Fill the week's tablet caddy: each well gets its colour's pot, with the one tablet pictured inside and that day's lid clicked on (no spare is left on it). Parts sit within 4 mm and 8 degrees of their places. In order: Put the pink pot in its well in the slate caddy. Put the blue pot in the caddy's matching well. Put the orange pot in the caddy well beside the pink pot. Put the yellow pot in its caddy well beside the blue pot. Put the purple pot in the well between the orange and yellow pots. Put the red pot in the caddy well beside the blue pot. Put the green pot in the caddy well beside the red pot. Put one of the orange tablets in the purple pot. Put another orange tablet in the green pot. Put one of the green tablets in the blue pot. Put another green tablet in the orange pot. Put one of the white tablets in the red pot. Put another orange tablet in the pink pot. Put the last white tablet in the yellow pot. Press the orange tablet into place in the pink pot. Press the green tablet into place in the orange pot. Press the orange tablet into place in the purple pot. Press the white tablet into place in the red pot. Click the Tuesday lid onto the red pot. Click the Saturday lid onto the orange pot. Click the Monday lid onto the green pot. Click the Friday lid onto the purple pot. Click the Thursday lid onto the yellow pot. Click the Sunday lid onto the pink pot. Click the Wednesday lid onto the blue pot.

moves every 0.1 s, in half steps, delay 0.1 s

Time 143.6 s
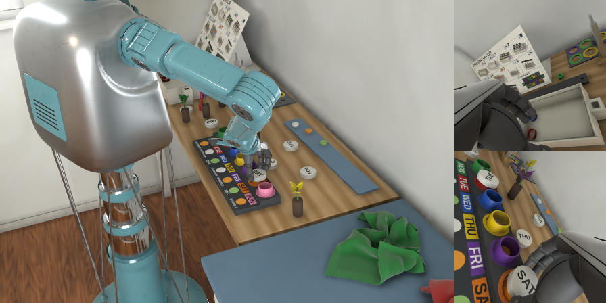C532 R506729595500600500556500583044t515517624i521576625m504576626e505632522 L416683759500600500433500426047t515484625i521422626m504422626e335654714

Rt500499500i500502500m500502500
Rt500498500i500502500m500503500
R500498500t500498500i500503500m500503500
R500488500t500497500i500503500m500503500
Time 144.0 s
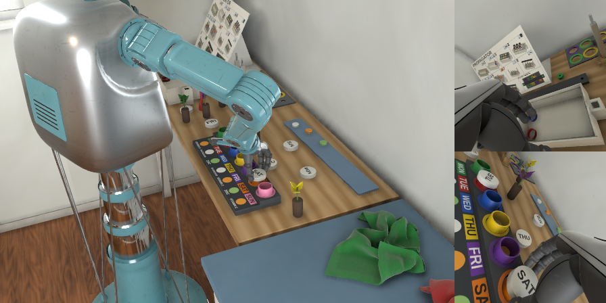C532 R506729595500600500556500583049t515515624i521578625m504579626e505631522 L416683759500600500433500426047t515484625i521422626m504422626e335654714

R498478499m500503500
R496478492
R491482484m500501500
R481496470
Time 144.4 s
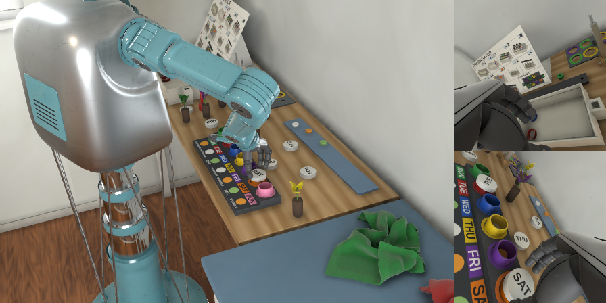C532 R506725594500600500556500583054t515513624i522581625m504582626e504628520 L416683759500600500433500426047t515484625i521422626m504422626e335654714

R474510463
R482520473
R493524488m500499500
R498524499
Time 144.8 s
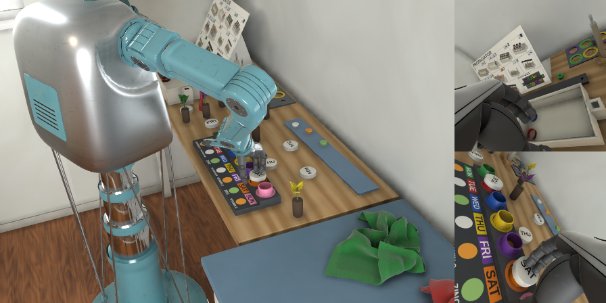C532 R502726588500600500556499583054t515512624i521581625m504582625e503627518 L416683759500600500433500426047t515484625i521422626m504422626e335654714

R498528496
R497528493m501501501
Rm501502501
Ri500503501
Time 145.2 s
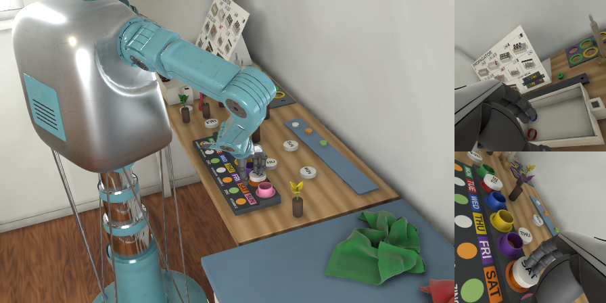C532 R502727589502600503556496583052t515512624i521579625m504580624e503628518 L416683759500600500433500426047t515484625i521422626m504422626e335654714

Rm501503502
R497524493i499504501
R497506493m501504502
R497488493i499505501
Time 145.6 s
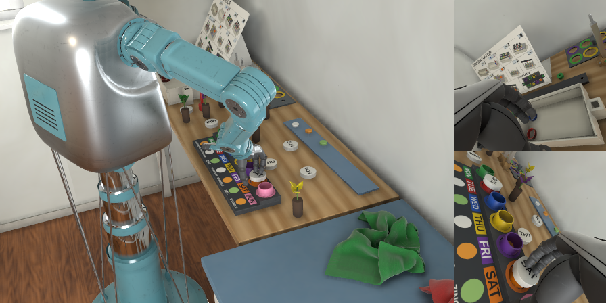C532 R502727589502600503556497583053t515512624i521580625m504580625e503627518 L416683759500600500433500426047t515484625i521422626m504422626e335655714

R501468498
R507452505i500499500m500499500
R526452515499504502500
R549460524500506500500t500497500i501501500m500501499
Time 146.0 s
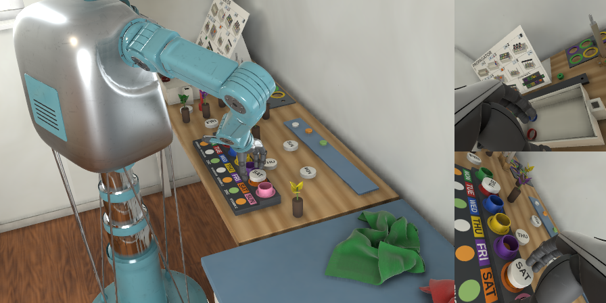C532 R503720589500600500556500583056t515512624i521583626m505583626e502622516 L416683759500600500433500426047t515484625i521422626m504422626e335654714

R571472534500506500500
R586484541500506500500
R589494546500506500500
R591502545500506500500
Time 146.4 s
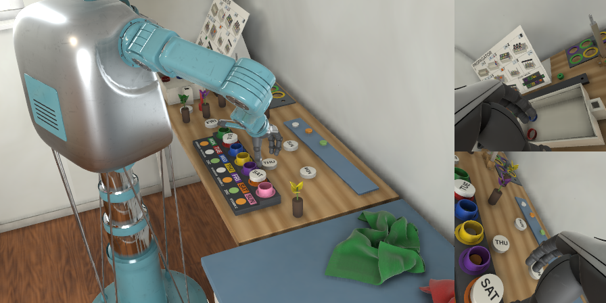C532 R519715596500600500560500580059t515510624i521584626m505584625e504624519 L416683759500600500433500426047t515484625i521422626m504422626e335654714

R591514545500506500500e528532544
R587524542500506500500e531530550
R579536540501506498500
R567548533501506498500
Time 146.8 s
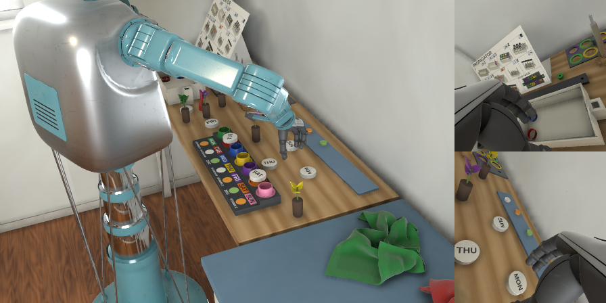C532 R538718606499600500563500577060t515510624i521585626m505584625e510631529 L416683759500600500433500426047t515484625i521422626m504422626e335654714

R546554522500506500500
R524550511498504499500
R509532504
hold
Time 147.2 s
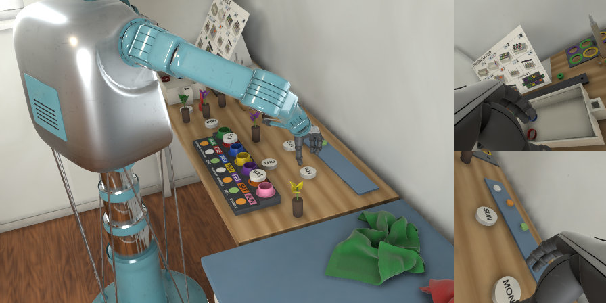C532 R546729610500600500566501575060t515510624i521585626m505584625e513637536 L416683759500600500433500426047t515484625i521422626m504422626e335654714

hold
hold
hold
hold
R500522500
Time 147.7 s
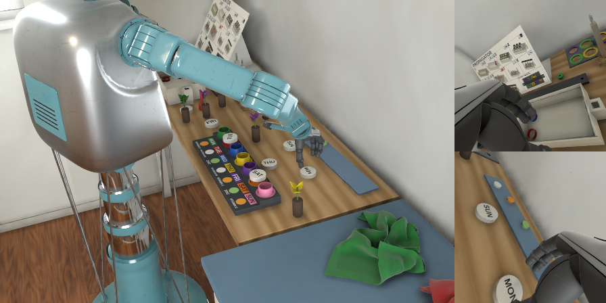C532 R547729610500600500566500575060t515510624i521585626m505584625e513638536 L416683759500600500433500426047t515484625i521422626m504422626e335654714

R500542500
R500546500
R500538500t500503500i500498500m500497500
R500526500t500505500i500496500m500495500
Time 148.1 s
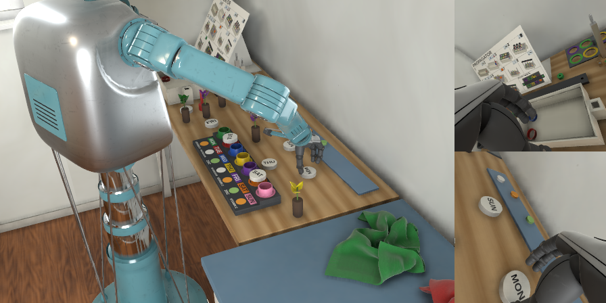C532 R547737610500600500566500575060t515510624i521585626m505584625e512643539 L416683759500600500433500426047t515484625i521422626m504422626e335654714

R500514500
R500506500t500504500i500495500m500495500
Rt500504500i500495500m500495500
R500500500t500504500i500495500m500495500
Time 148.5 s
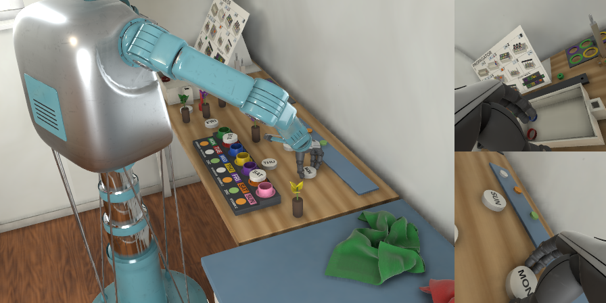C532 R547740610500600500566500575049t515515624i521580626m505578625e512644540 L416683759500600500433500426047t515484625i521422626m504422626e335654714

Rt500504500i500494500m500495500
Rt500499500i500498500m500501500
R498496499t500505499i500497499m500499499
R492478494t501511499i499495499m500498499
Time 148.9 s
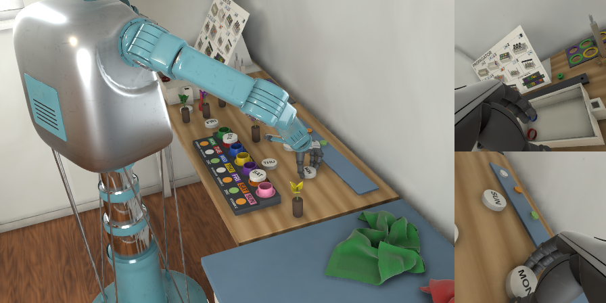C532 R547740610500600500566500575046t515514625i521576626m505576625e512644540 L416683759500600500433500426047t515484625i521422626m504422626e335654714

R480456491t501515498i499492499m500495499
R457442495
R435440504t501514498i500490498m500494499
R418448521
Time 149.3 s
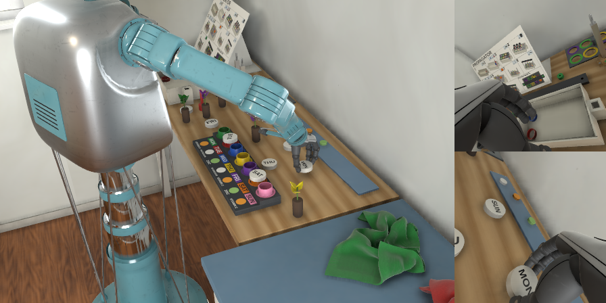C532 R540730609500600500566500575044t515517624i521576626m504576625e510638533 L416683759500600500433500426047t515484625i521422626m504422626e335654714

R412456537e501494498
R410466550
R412472558
R414480562
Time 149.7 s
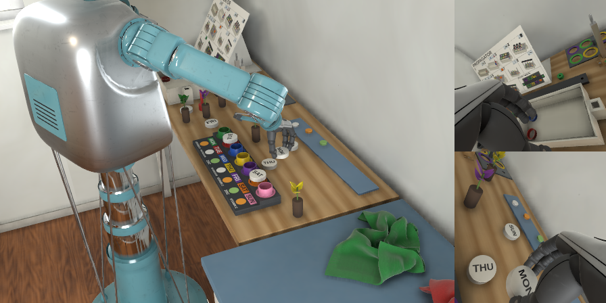C532 R521721617500600500566500575043t515517625i522575625m504575625e511640535 L416683759500600500433500426047t515484625i521422626m504422626e335654714

R416486566
R418490570e506550569
R420492574e503552582
R423496578e495554589
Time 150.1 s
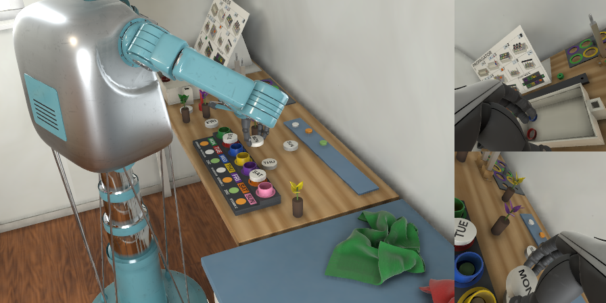C532 R503718632500600500566500575043t515517625i522575625m504575625e512651549 L416683759500600500433500426047t515484625i521422626m504422626e335655714

R426502580e486554595
R431506584e478550599
R437510585e471544599
R446516589e466538596
